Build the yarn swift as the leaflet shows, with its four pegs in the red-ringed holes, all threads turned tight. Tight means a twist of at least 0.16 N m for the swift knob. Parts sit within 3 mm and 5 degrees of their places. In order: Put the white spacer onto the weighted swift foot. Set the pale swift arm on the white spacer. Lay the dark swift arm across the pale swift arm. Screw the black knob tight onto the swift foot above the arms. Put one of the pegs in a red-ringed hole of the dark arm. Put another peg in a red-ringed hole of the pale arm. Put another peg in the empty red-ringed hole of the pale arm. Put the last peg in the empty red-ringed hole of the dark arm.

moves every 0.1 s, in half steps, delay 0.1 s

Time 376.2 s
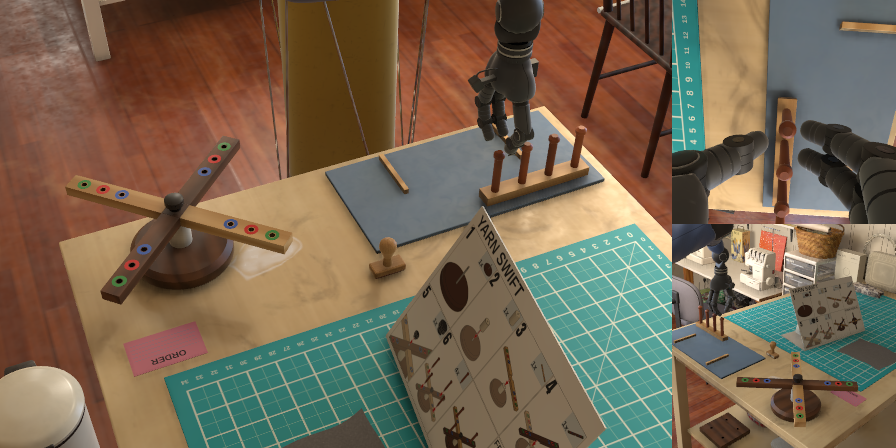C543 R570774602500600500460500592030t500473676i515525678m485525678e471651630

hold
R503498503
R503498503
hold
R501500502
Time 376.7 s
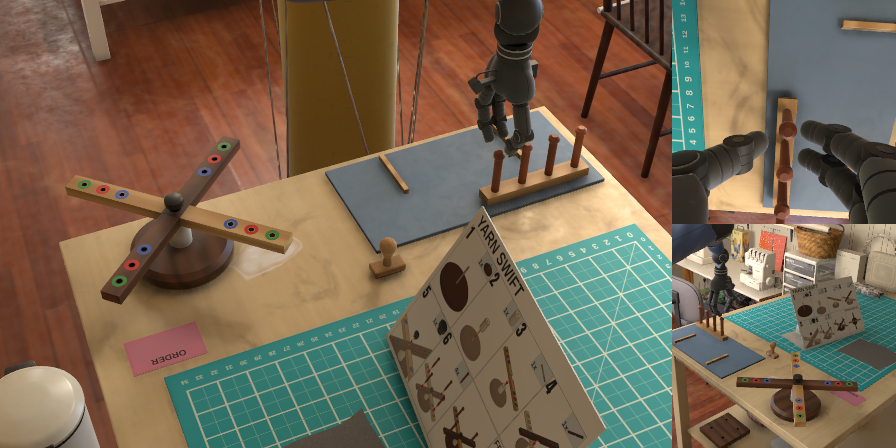C543 R571774602500600500460500592030t500473676i515525678m485525678e471651630

hold
hold
hold
R501506504
R501518504e509510498
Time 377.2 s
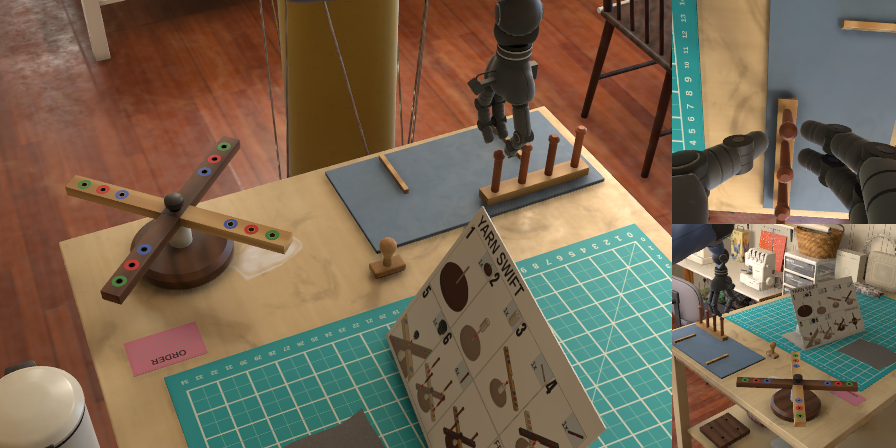C543 R570775602500600500460500592030t500473676i515525678m485525678e470651630

R500530503
R500534503t500504500i500496500m500495500
R503528503t500511500i500489500m500489500
R503516503t500508500i500493500m500493500
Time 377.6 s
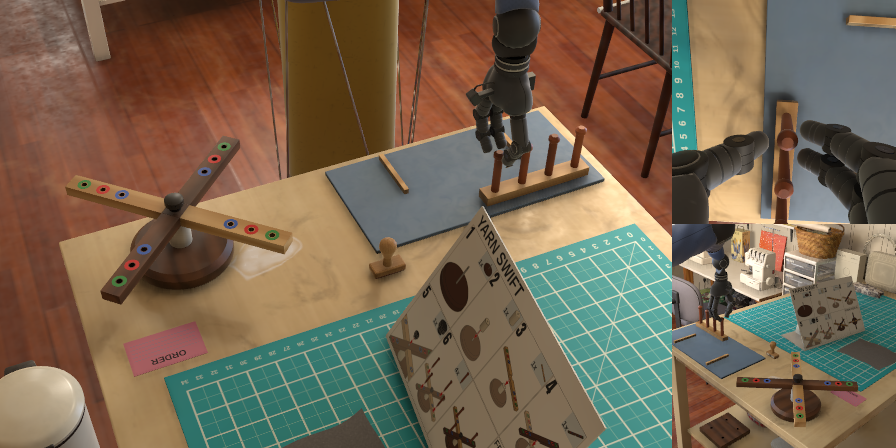C543 R570781602500600500460500592026t500475676i515524678m485523678e471654629

Rt500505499i500495499m500495499
R500500503t500500501i500497500m500496500
Rt500505498i500495498m500494498
Rt500513495i500490496m500490496
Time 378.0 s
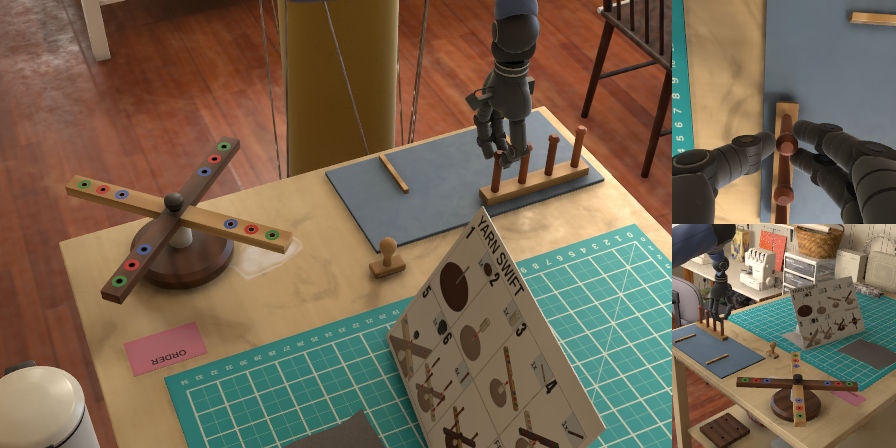C543 R570783602500600500460500592014t500481677i515517678m485516678e471655628

Rt500521491i500486494m500486494
Rt500518492m500488495
R503496503t500518492i500486495m500487495
R503488503t500517492
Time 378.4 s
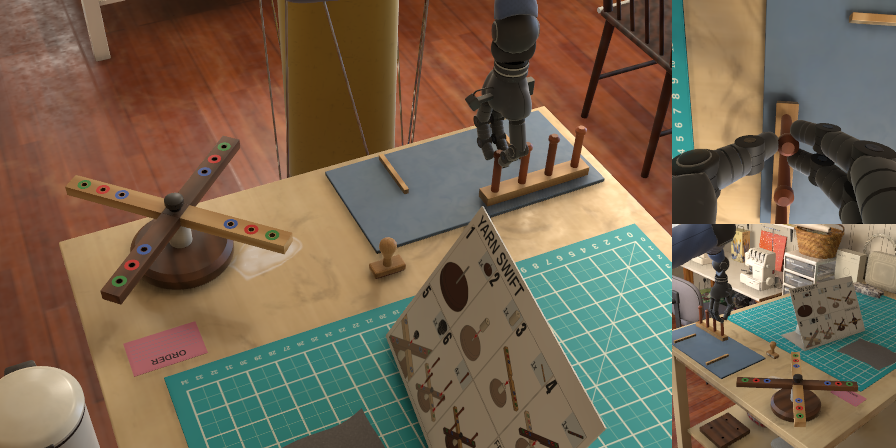C543 R570783602500600500460500592008t500484676i515515677m485514677e471655628

R503474503t500516493i500487495
R501452502m500488495
R497436500
R486428496
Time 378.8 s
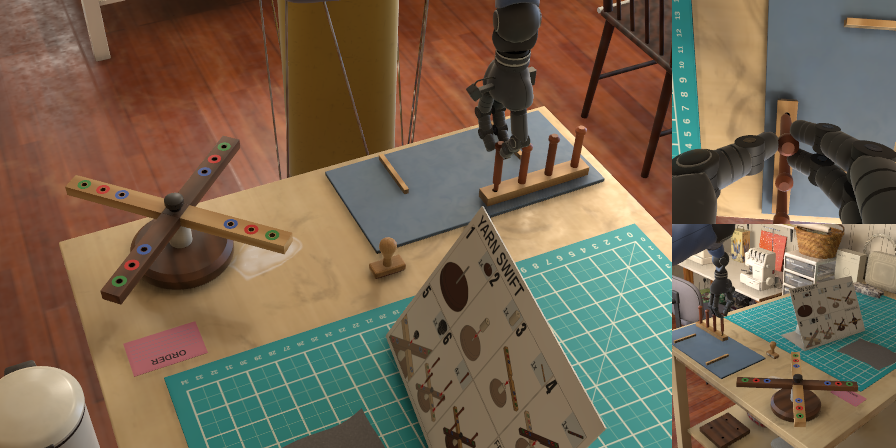C543 R570774602500600500460500592008t500484676i515515677m485514677e470650630

R472428492i500488496
R458438483t500515494m500489496
R444450479e458468509
R426464470
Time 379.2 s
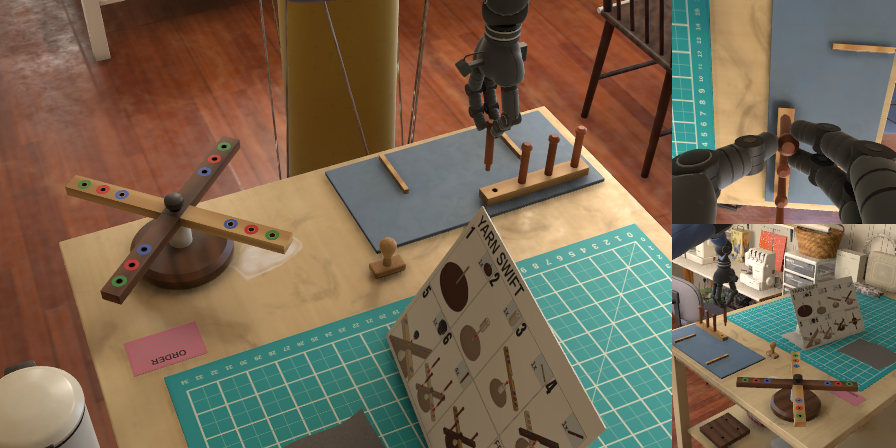C543 R563762599500600499460501592008t500484676i515515678m485514677e464644632

R414474465
R403484461
R400490460t500513494i500489496m500490496
R401492462e432494502
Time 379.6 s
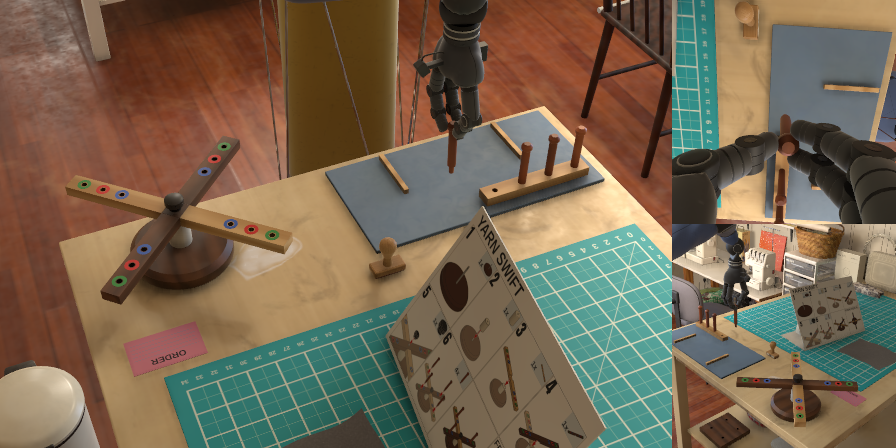C543 R541757589501600500460501592009t500484676i515515678m485515678e444639632

R403492461
R404490462
R403490461
R403490461e442498509
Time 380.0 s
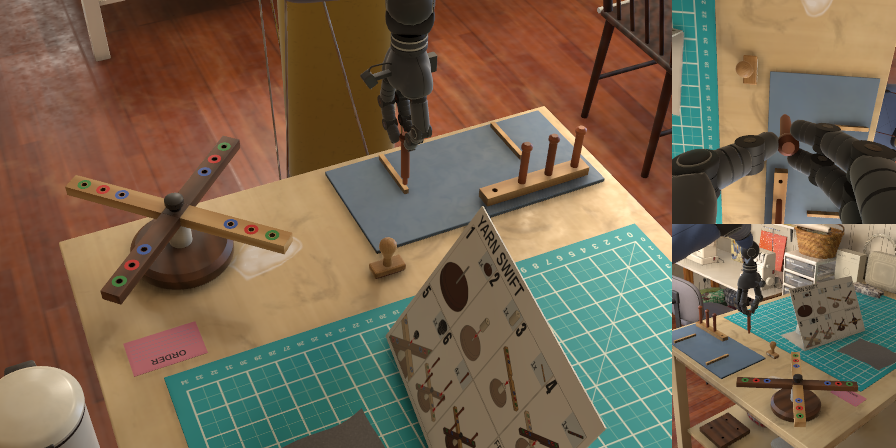C543 R520756580501600500460500592009t500484676i515515678m485515678e428638634

R400492460e444498510
R400492460e445502509
R402490459e448504509
R402490459e451504509
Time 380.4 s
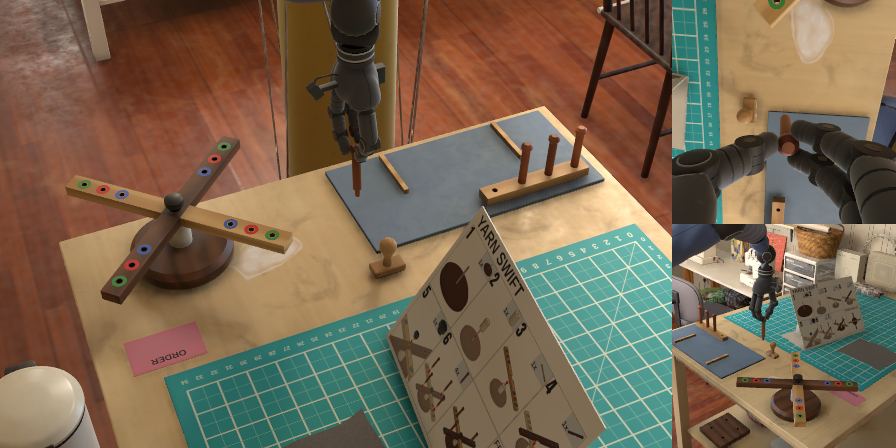C543 R498755571501600500460500592009t500484676i515515678m485515678e414637637

R403490461
R401490462
R401492462500500503500
R402492459e466504509
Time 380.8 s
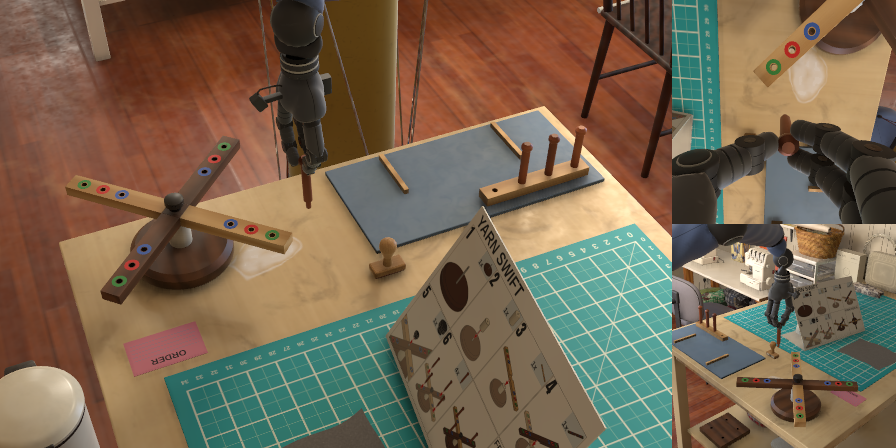C543 R479754563501600500460500592009t500484676i515515678m485515678e405637640

R405490459e471504508
R402488459e469506510
R401490462e472508507
R403492463
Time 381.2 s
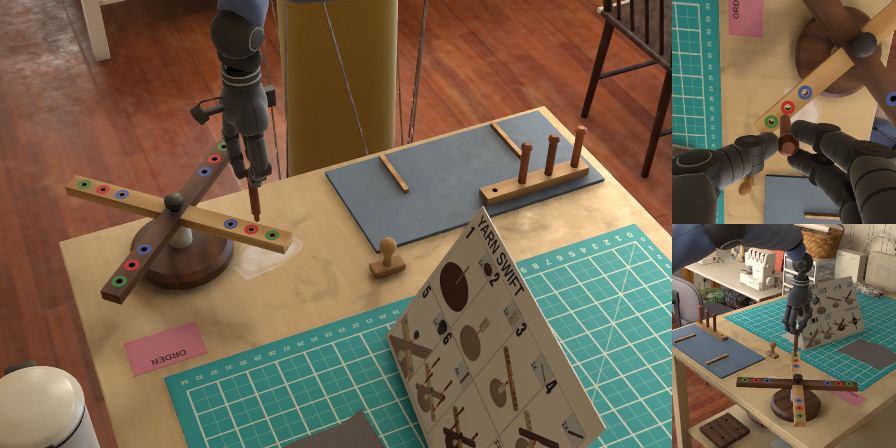C543 R457752554500600500460500592009t500484676i515515678m485515678e397637642

R404492462
R403490461
R400490460e478532492
R403492461e481536490
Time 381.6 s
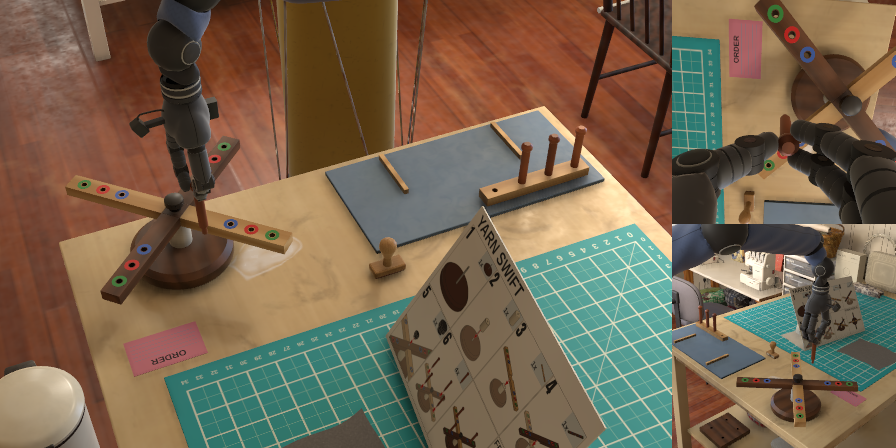C543 R436751545500600500460500592009t500484676i515515678m485515678e391639644

R408494464
R417494468
R429498473
R444506479
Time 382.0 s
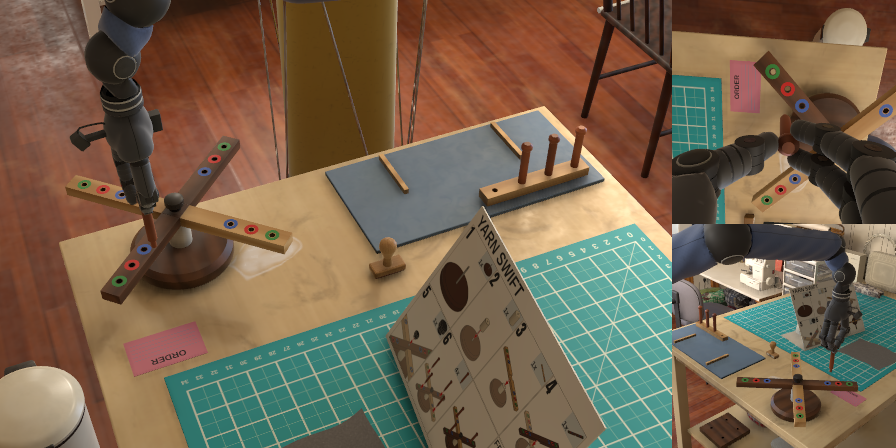C543 R416751537501600501460500592009t500484676i515515678m485515678e388643643

R463510486
R479512494
R494510499
hold
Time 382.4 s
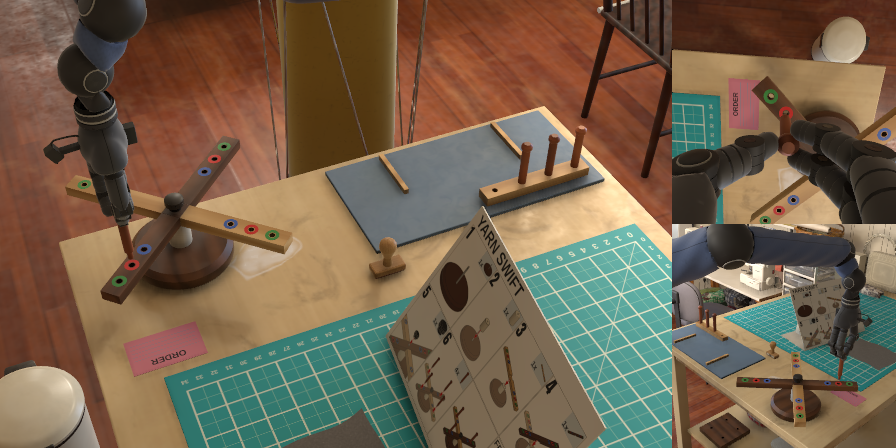C543 R409753533500600500460500592009t500484676i515515678m485515678e387646642

R504500505498500501500
hold
hold
hold
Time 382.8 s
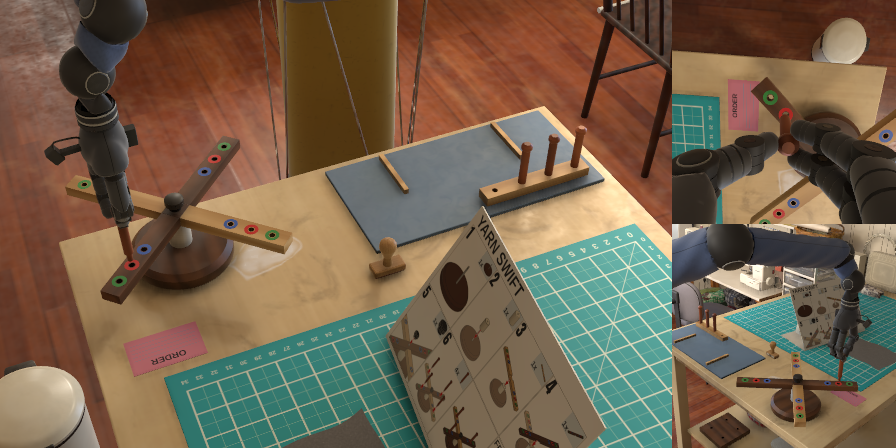C543 R409754533500600500460500592009t500484676i515515678m485515678e387647642

R504500502501500502500
R504502502503500503500
R504504502503500503500
R503504503
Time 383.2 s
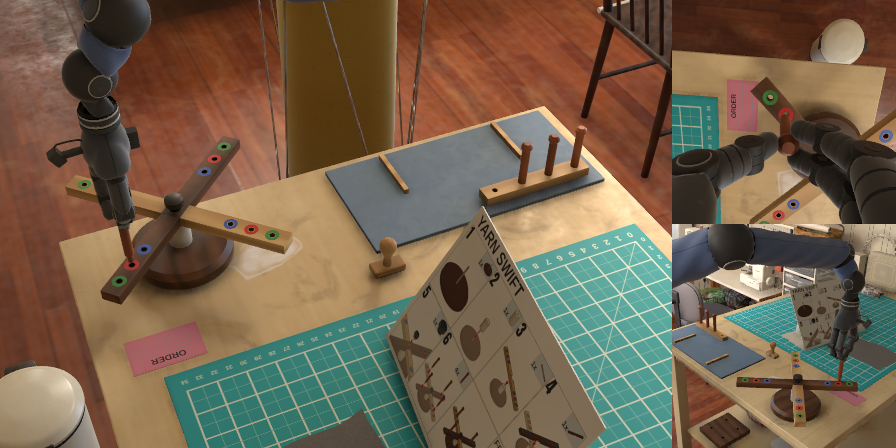C543 R409755533498600501460498592009t500484676i515515678m485515678e389647641

R501506504501500502500
R501506504
R503506503
R503506503
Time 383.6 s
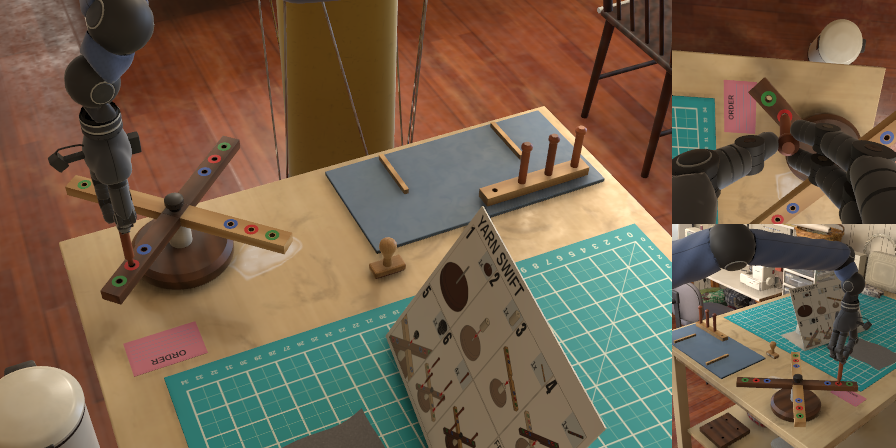C543 R409757533498600502460497592009t500484676i515515678m485515678e390648640

R503506503
R503508503
R501508504
R501508504
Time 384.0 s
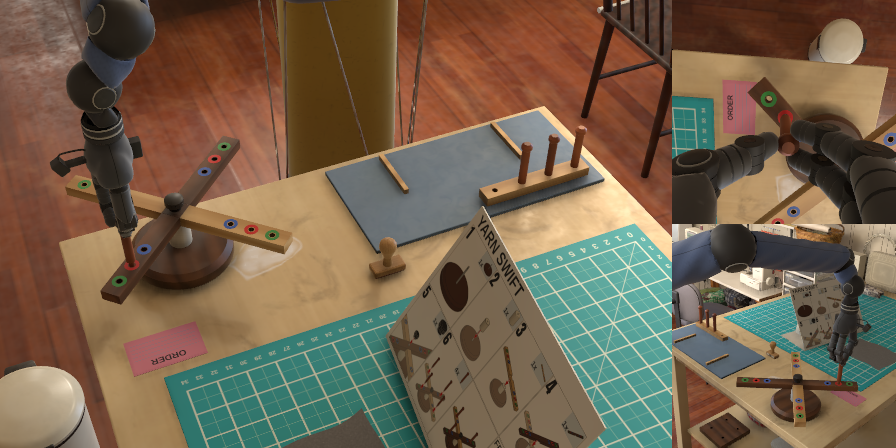C543 R409759533498600502460497592009t500484676i515515678m485515678e390649639

R503506503
R503506503
R503504503
R503502503
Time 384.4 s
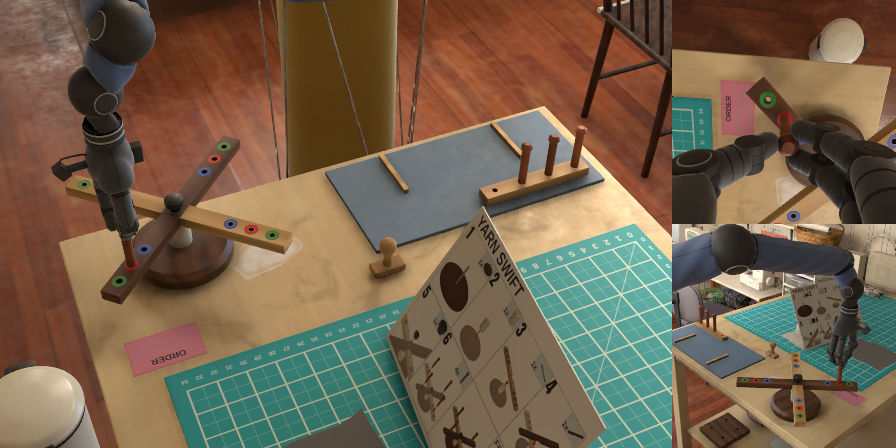C543 R409762533498600502460497592009t500484676i515515678m485515678e389651639

hold
hold
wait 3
R501494504
hold
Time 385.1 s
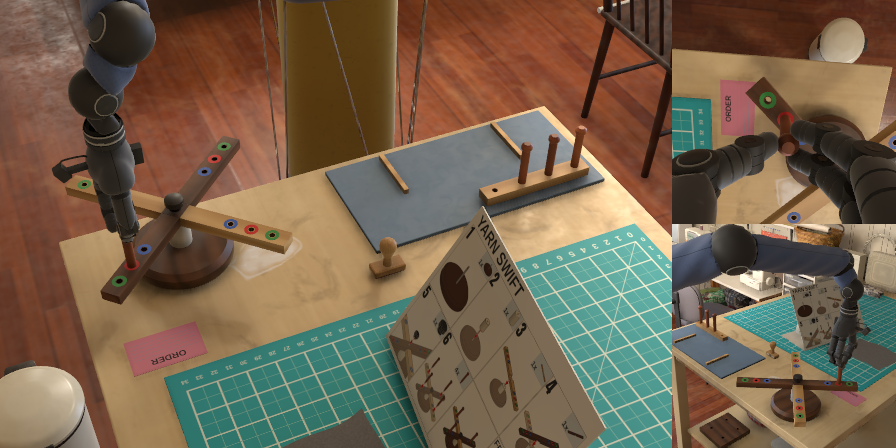C543 R409762533498600502460497592009t500484676i515515678m485515678e389651639

hold
hold
R503498503500502500500t500507498i500494498m500495499
Rt500499500i500499500m500499500
R503496503500502500500t500498500i500501500m500501500
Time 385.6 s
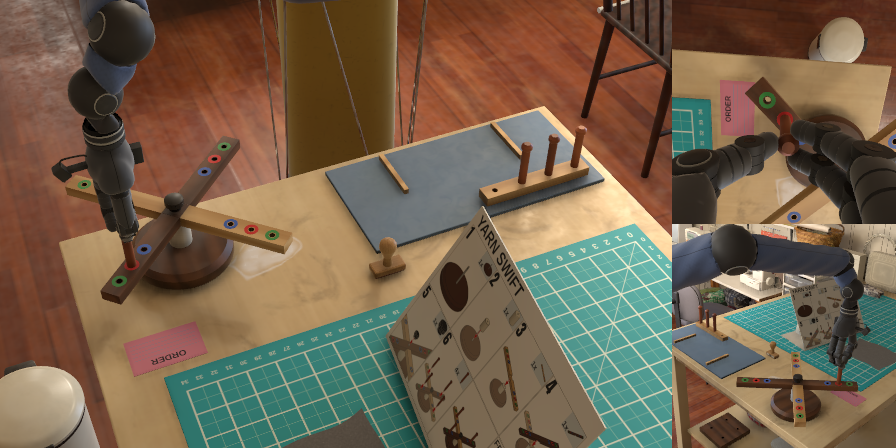C543 R409762533498600502461497592010t500483676i515516678m485515678e389651639

Rt500498500i500503500m500503500
Rt500497500i500504500m500504500
Rt500493500i500509500m500509500
Rt500492500i500509500m500509500
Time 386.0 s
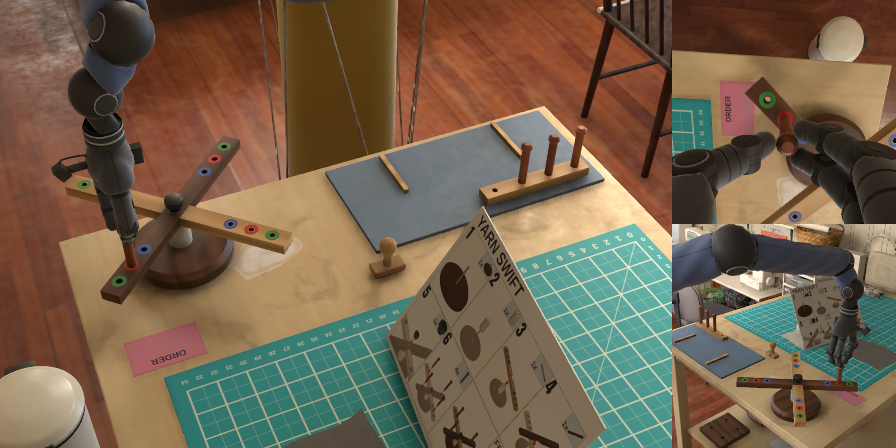C543 R409762533498600502461497592018t500479676i515520678m485519678e389651639

Rt500494500i500506500m500507500
R503488503i500502500m500503500
R503476503
R504464505
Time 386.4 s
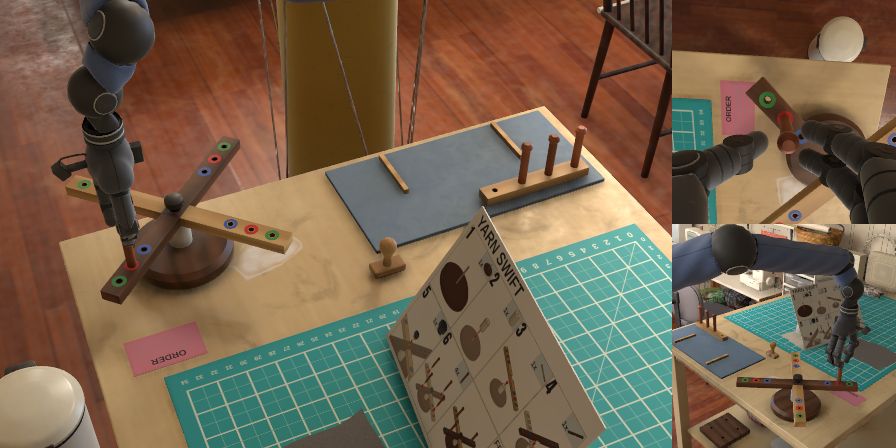C543 R409760533498600502461497592030t500473676i515526678m485526678e389650639

R509458508
R528462516
R553470524e520484499
R578480535
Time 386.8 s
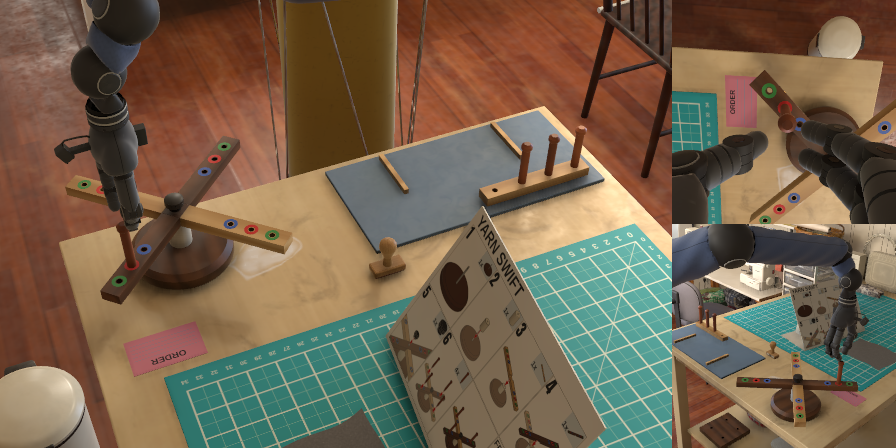C543 R415753536498600502462498592030t500473676i515526678m485526678e390645641

R594488542
R605496546
R605502546
R605506546e521500491
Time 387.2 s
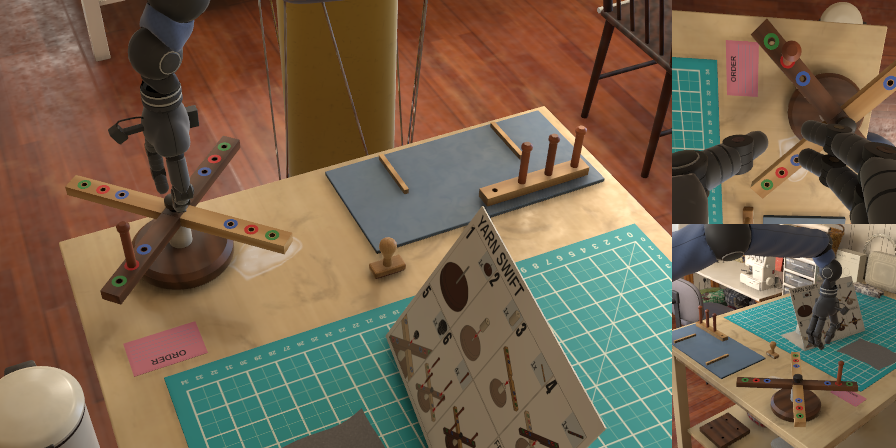C543 R436752545497600502461497592030t500473676i515526678m485526678e392642642

R605508546500500497500e524500488
R606508547
R606508547
R605508546
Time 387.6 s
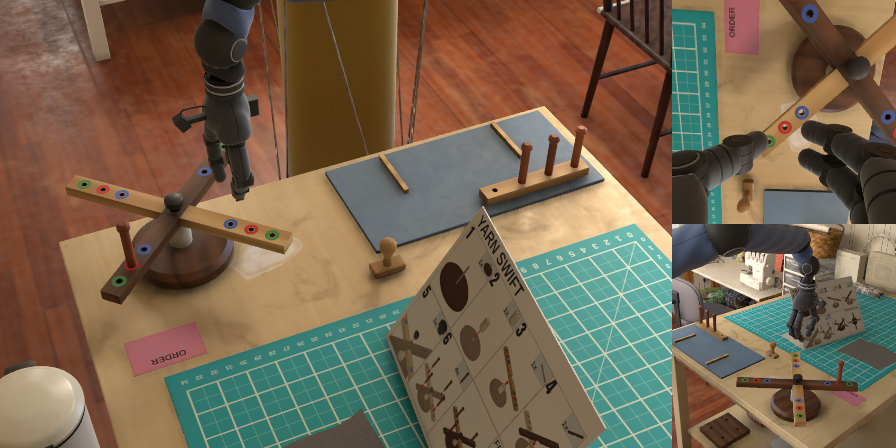C543 R458755554498600501461498592030t500473676i515526678m485526678e397641640

R605508546
R603508547e540506483
R603510547500498497500e546504483
R605508546
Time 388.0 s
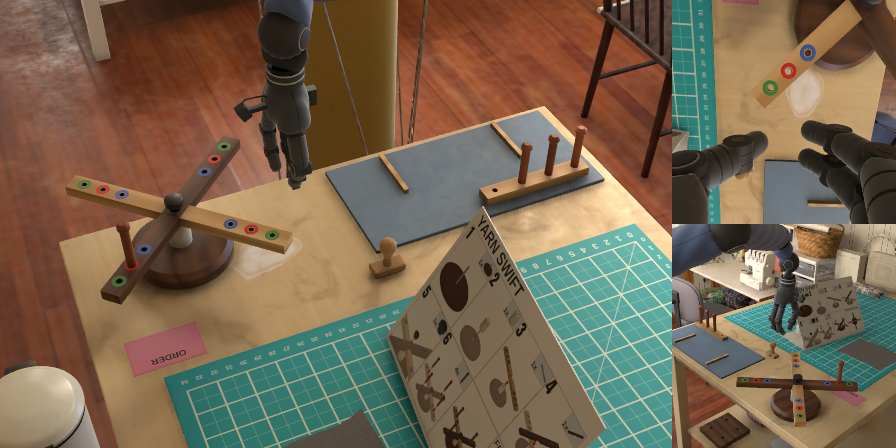C543 R477757562498600501461498592030t500473676i515526678m485526678e403642638

R605508546
R603508547
R606510547
R605510546499500498500e561510483
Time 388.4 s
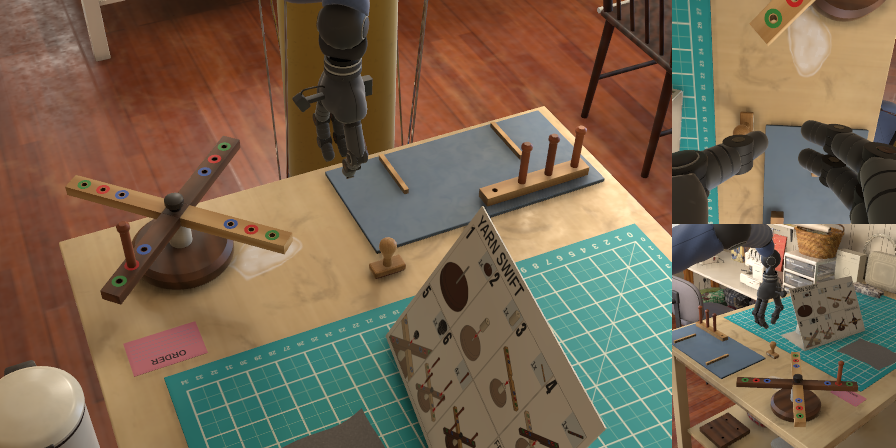C543 R503760573498600501461498592030t500473676i515526678m485526678e418643633

R605510546e565508485
R602506546e565510485
R603508547e568514485
R605510546e572516487
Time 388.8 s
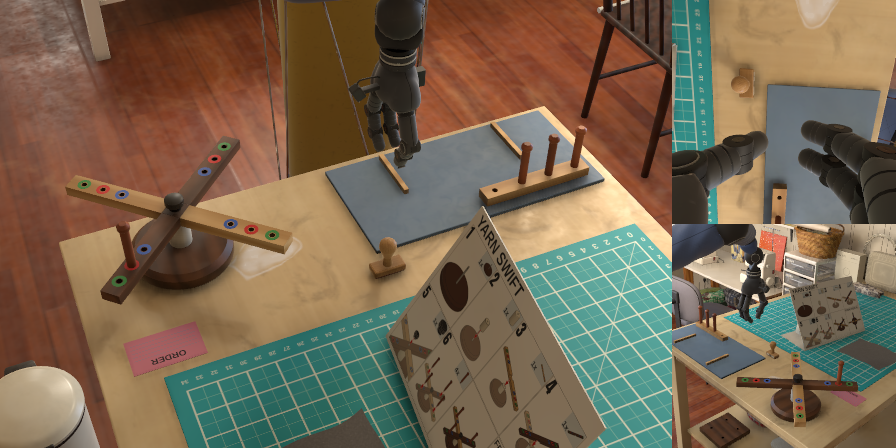C543 R524762582498600500461499592030t500473676i515526678m485526678e432644631

R606510547e576518489
R605508546e576516492
R606508547499498498500e580516494
R603510547e580518497
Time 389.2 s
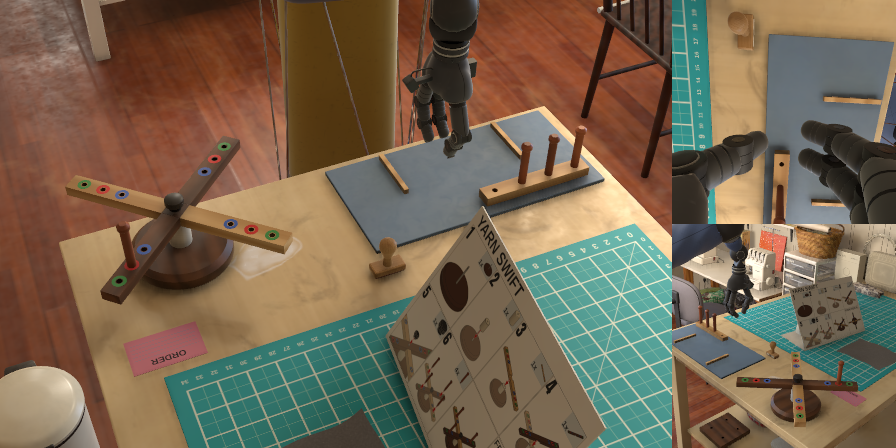C543 R544764591499600501461499592030t500473676i515526678m485526678e445645629

R603512547e584522498
R605512546e587522501
R601514544e585520506
R591516542499500498500e576522508
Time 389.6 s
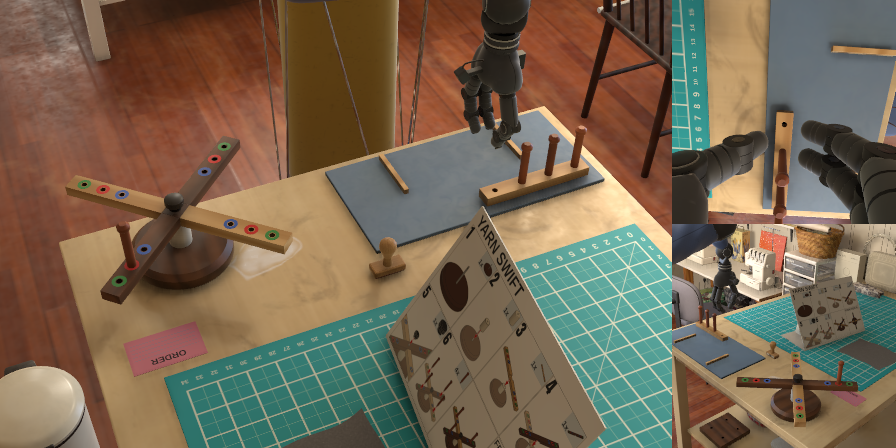C543 R566767600499600500460499592030t500473676i515526678m485526678e464648630

R580516538e568524507
R561514527e553522505
R545514520e541522503
R527516514e527518501
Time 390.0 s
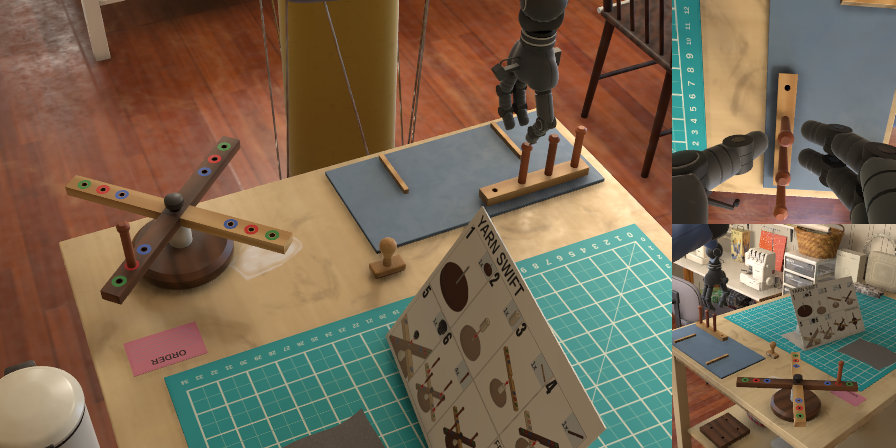C543 R582771607499600500460500592030t500473676i515526678m485526678e479652632

R511516507
hold
R500502503
hold
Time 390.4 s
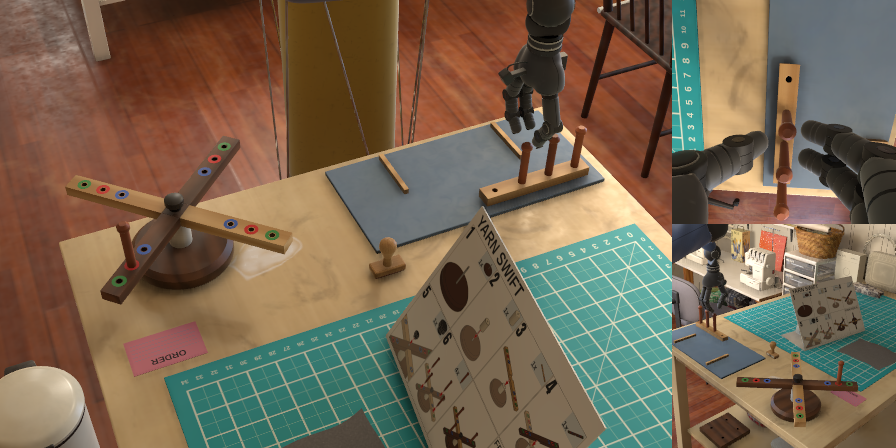C543 R584774608499600500460500592030t500473676i515526678m485526678e482654632

hold
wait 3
R498498501
hold
hold
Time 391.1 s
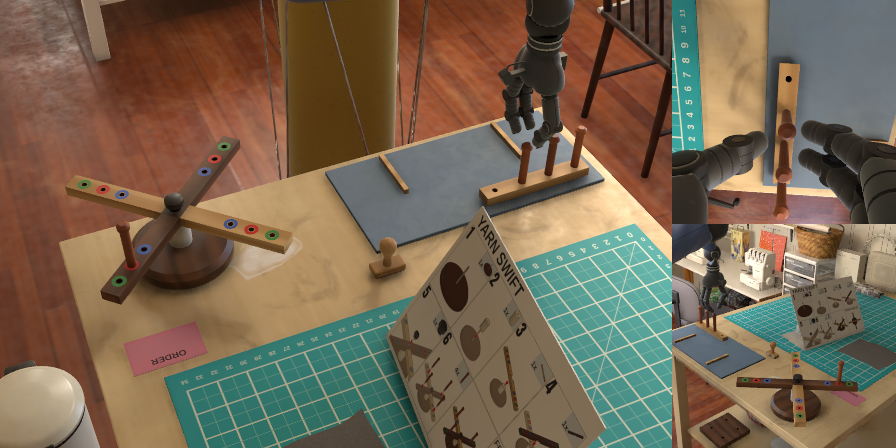C543 R584774608499600500460500592030t500473676i515526678m485526678e482654632

hold
R503508503
R503518503
R503530503
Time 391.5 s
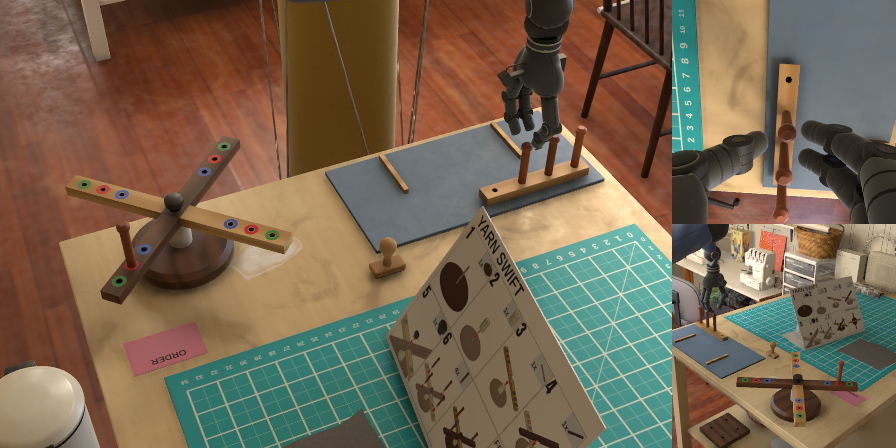C543 R584776608499600500460500592030t500473676i515526678m485526678e482656631

R501536502t500503500i500496500m500496500
R501530502t500511500i500488500m500488500
R501518502t500511500
Rt500503499i500497499m500498499
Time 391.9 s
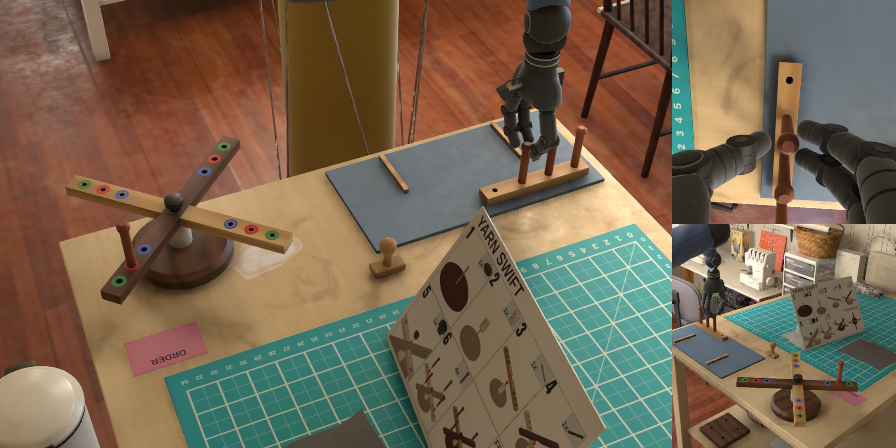C543 R584782608499600500460500592019t500479676i515520678m485520678e483659630

Rt500508497i500493497m500493497
Rt500514493i500489495m500489495
Rt500519493i500486495m500485495
Rt500517493i500487495
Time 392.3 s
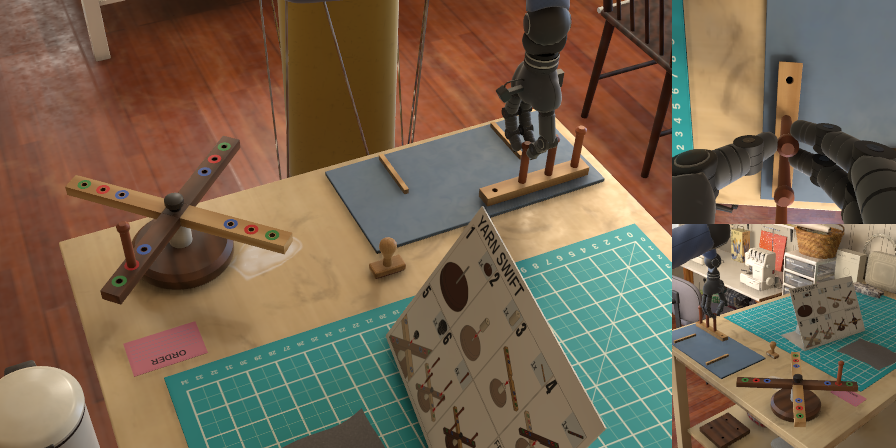C543 R584783608499600500460500592009t500484675i515515677m485515677e483660630

hold
Ri500487495
R501488504m500487495
R501476504
R500454503
R497436503
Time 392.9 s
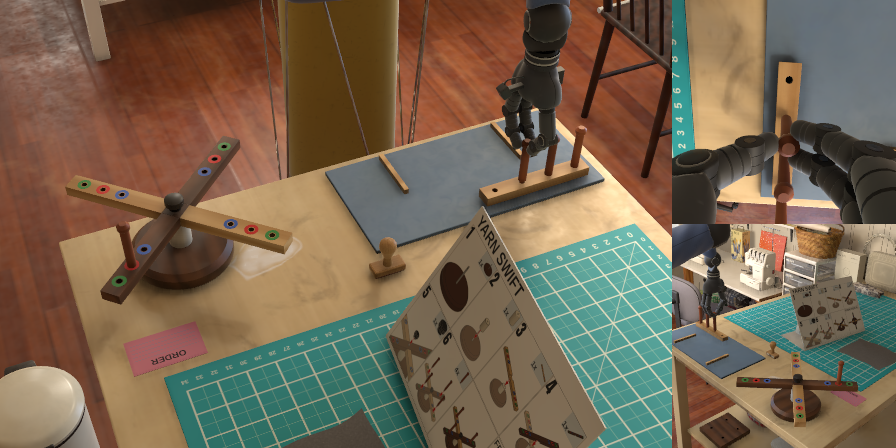C543 R584780608499600500460500592008t500484675i515515677m485515677e482657631

R484424500
R469422497e466452509
R449426495502500499500e448452506
R432436493
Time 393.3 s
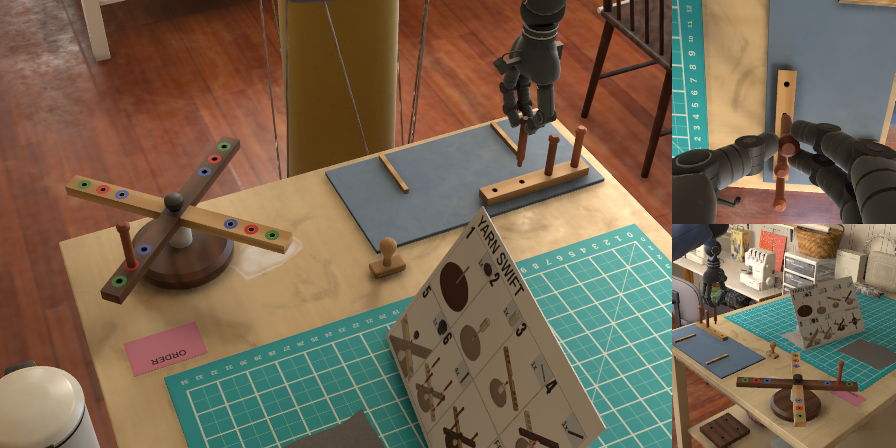C543 R580766607500600499460500592008t500484675i515515677m485515677e477649632

R418452492e428454507
R410462488e429446514
R403470489e418458510
R397480488e409478502
